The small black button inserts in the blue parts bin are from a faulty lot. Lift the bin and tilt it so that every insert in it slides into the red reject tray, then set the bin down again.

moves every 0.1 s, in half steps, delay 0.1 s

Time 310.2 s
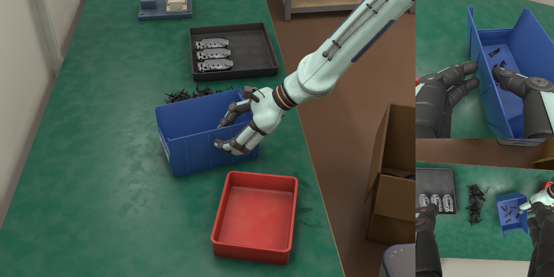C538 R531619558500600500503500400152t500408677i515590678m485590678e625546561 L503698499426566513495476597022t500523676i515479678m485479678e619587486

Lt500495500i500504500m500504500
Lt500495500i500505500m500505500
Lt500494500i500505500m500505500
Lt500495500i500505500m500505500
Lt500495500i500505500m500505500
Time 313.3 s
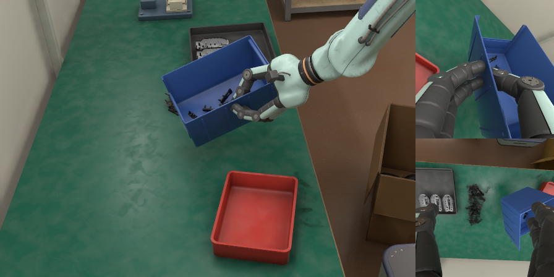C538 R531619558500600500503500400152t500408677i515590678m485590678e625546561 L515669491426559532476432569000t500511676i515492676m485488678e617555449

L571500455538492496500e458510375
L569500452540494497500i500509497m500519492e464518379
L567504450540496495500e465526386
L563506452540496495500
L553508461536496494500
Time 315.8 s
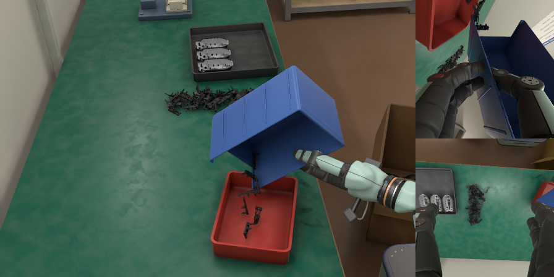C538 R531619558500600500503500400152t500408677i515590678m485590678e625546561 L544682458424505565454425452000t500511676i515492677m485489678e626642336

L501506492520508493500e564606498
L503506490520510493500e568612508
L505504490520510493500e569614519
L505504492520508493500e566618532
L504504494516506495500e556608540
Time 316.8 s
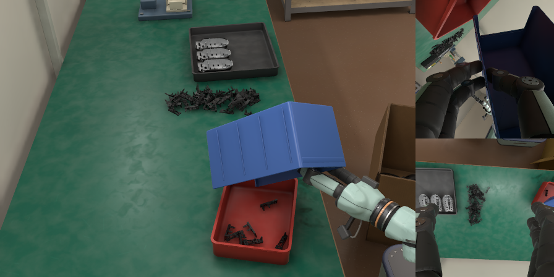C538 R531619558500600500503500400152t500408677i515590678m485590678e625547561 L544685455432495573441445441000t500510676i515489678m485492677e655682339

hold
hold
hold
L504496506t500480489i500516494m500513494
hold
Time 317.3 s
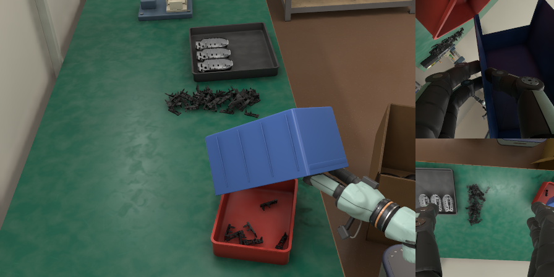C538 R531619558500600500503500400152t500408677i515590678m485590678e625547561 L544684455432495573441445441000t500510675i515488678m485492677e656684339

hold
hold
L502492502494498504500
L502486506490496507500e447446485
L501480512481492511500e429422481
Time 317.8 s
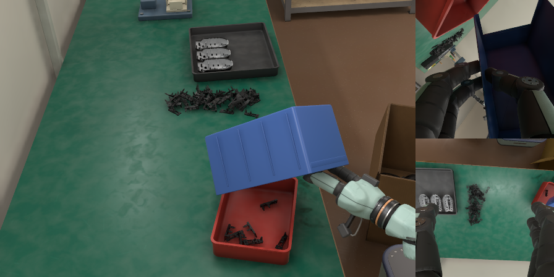C538 R531619558500600500503500400152t500408677i515590678m485590678e625547561 L544683455431496573442443442000t500510675i515488678m485492677e653680338

L501478514475488512500e419410489
L503476520471488514500e416412497
L506478524469488516500e421432513
L508486529465488516500e420438521
L510494531463490514500e418434527
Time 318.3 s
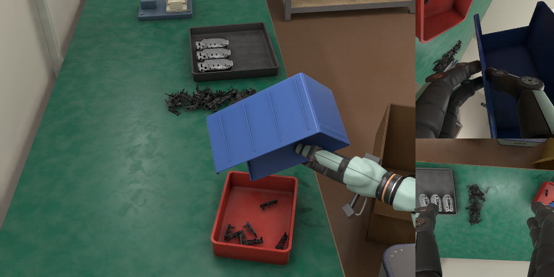C538 R531619558500600500503500400152t500408677i515590678m485590678e625546561 L545678460425505566455424453000t500510675i515488678m485492677e636658334

L506496530463496510500
L500494530463500508500
L492484530464504506500
L486474533462506504500
L478470537462506504500t500478488i500512496
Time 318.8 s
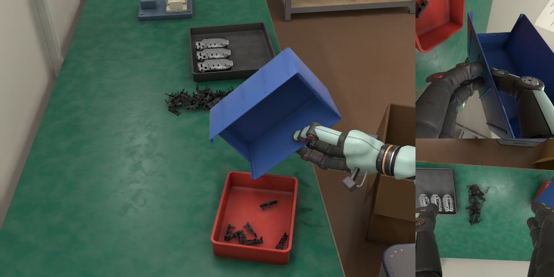C538 R531619558500600500503500400152t500408677i515590678m485590678e625546561 L544677468423521561461410482000t500511676i515490677m485490677e617636342

L473470538464504504500
L467474538464504504500e444372593
L463476540464506506500
L457478543464506506500
L455482541464504506500
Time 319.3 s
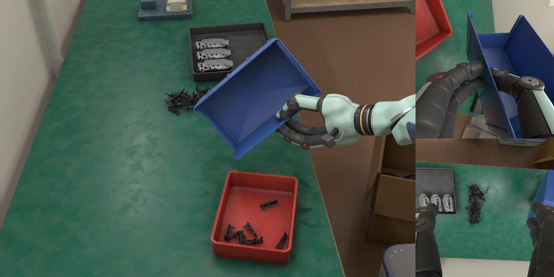C538 R531619558500600500503500400152t500408677i515590678m485590678e625546561 L535671478425539554464408517000t500511676i515490677m485490677e602601362

L453486541464504506500
L453490541464506506500
L453492541464506506500
L451494539463506508500
L451496539463504508500
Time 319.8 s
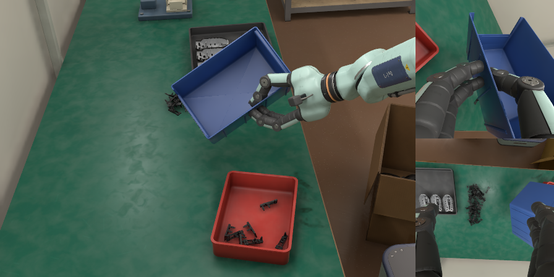C538 R531619558500600500503500400152t500408677i515590678m485590678e625546561 L523668488426551544470416546000t500511676i515490677m485489677e598579389

L449500539463504510500
L453506539465504510500
L458516533465502510500
L462528526463502512500e489520608
L469538520463504514500e487532601
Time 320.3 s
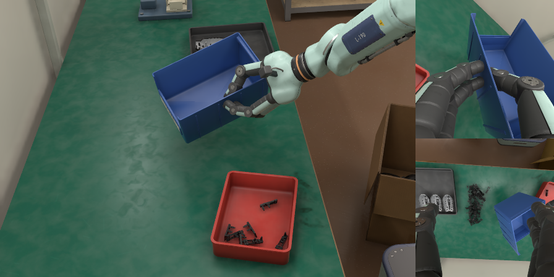C538 R531619558500600500503500400152t500408677i515590678m485590678e625546561 L508670498423557527479437575000t500511676i515491677m485489677e597572417

L477550513465504514500e480550585
L484564505467504514500
L492580497469504512500
L499586492475506510500
L505576492484504505500
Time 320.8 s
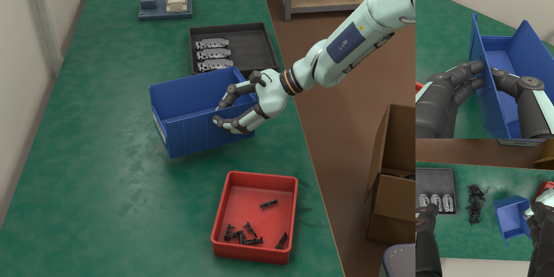C538 R531619558500600500503500400152t500408677i515590678m485590678e625546561 L502684501418555513488460591000t500511676i515491677m485489677e595580438

L504558494490502497500
L504536498492502497500
L504520500488500501500
L508512503490500503500
hold
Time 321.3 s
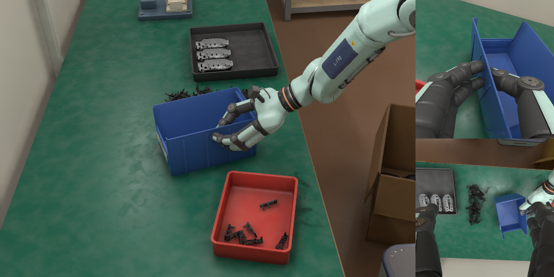C538 R531619558500600500503500400152t500408677i515590678m485590678e625546561 L501696500417556507491474596000t500511676i515491678m485490677e593589445

hold
hold
L508512499502500498500t500480489i500509496m500512495
Lt500492496i500504498m500505498
Lt500501500i500499500m500500501
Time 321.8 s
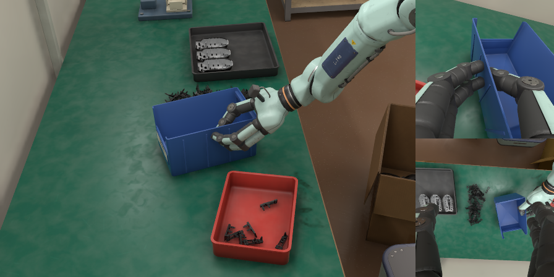C538 R532619558500600500503500400152t500408677i515590678m485590678e625546561 L501696500417556507491474596000t500511676i515491678m485490676e593589446

Lm500499500
Li500499500m500499500
Lt500500499i500499500m500499499
Lt500501499i500497500m500498500
Lt500505499i500492500m500493500
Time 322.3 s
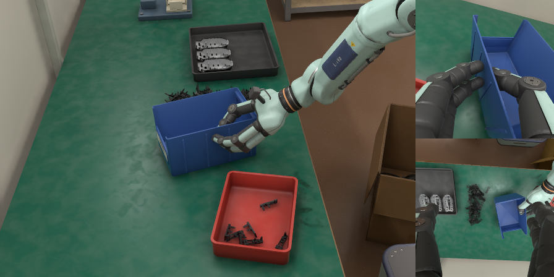C538 R531619558500600500503500400152t500408677i515590678m485590678e625546561 L502698500417556507491474596003t500515677i515489678m485488677e593589446

Lt500508500i500492500m500492501
Lm500494501
Lt500502500m500498501
L504492498t500502500i500496500m500496501
L506480498t500505500i500493500m500493500
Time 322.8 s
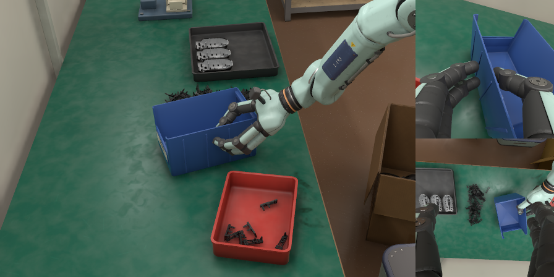C538 R531619558500600500503500400152t500408677i515590678m485590678e625546561 L502698500417556507491474596018t500522676i515481678m485481678e593590446

L512458499t500509500i500490500m500490500
L520438497t500511500i500489500m500489500
L529424492t500511500i500489500m500490500
L535420488t500507500
L541420483
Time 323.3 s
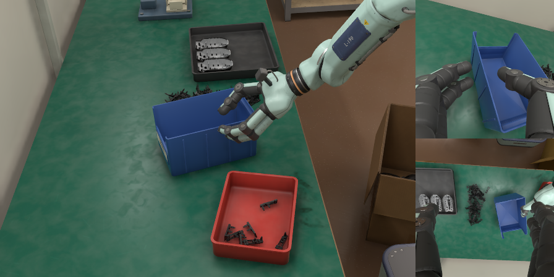C538 R531619558500600500503500400152t500408677i515590678m485590678e625546561 L506683499417556508491473596045t500535676i515467678m485467678e597579443

L547424479
L550432475
L550442473
L541460479
L529476484
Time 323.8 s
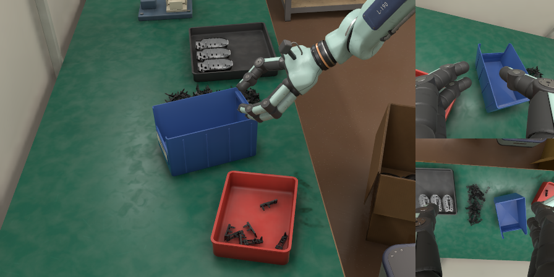C538 R531619558500600500503500400152t500408677i515590678m485590678e625546561 L518665493417556508491473596050t500537676i515464678m485465678e608560436

L517492491
L506498496
hold
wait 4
L502504496
hold
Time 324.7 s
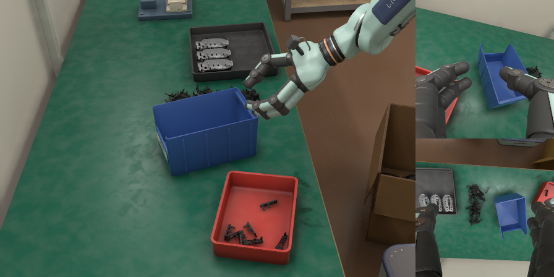C538 R531619558500600500503500400152t500408677i515590678m485590678e625546561 L520662492417556507491474596050t500537676i515464678m485465678e611557434

hold
hold
hold
hold
hold
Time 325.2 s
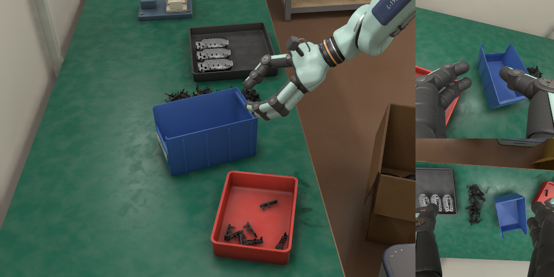C538 R531619558500600500503500400152t500408677i515590678m485590678e625546561 L520663491417556507491474596050t500537676i515464678m485465678e611557434

hold
hold
hold
hold
hold
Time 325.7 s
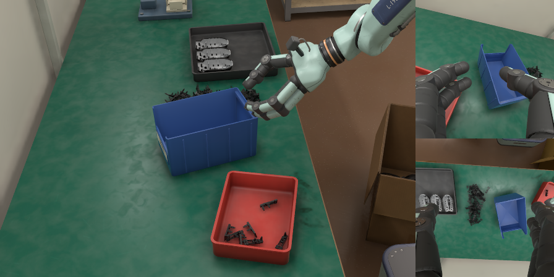C538 R531619558500600500503500400152t500408677i515590678m485590678e625546561 L520663491417556507491474596050t500537676i515464678m485465678e611557434

done
